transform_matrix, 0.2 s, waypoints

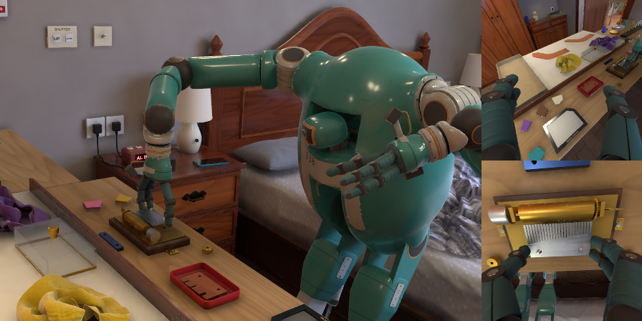R 490 -221 54, 1 1 -100, -1 -100 -1, 91, tips 0 -58 146, 12 50 147, -12 50 147. L 445 309 307, 76 -50 -41, -61 -78 -17, 126, tips 0 75 145, 12 -74 147, -12 -74 147. Base. Camera 1176 919 630, -61 -73 -31, -78 62 7
right matrix: 1.000 -0.011 0.012 0.490 -0.011 -1.000 0.009 -0.221 0.012 -0.009 -1.000 0.054; gripper: 0.091; thumb: 0.000 -0.058 0.146; index: 0.012 0.050 0.147; middle: -0.012 0.050 0.147
left matrix: 0.233 -0.605 0.761 0.445 -0.377 -0.778 -0.503 0.309 0.896 -0.169 -0.410 0.307; gripper: 0.126; thumb: 0.000 0.075 0.145; index: 0.012 -0.074 0.147; middle: -0.012 -0.074 0.147
base: 0.000 0.000 0.000

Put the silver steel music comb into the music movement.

right matrix: 1.000 -0.011 0.012 0.490 -0.011 -1.000 0.009 -0.221 0.012 -0.009 -1.000 0.048; gripper: 0.076; thumb: 0.000 -0.043 0.146; index: 0.012 0.037 0.146; middle: -0.012 0.037 0.147
left matrix: 0.233 -0.605 0.761 0.445 -0.377 -0.778 -0.503 0.309 0.896 -0.169 -0.410 0.306
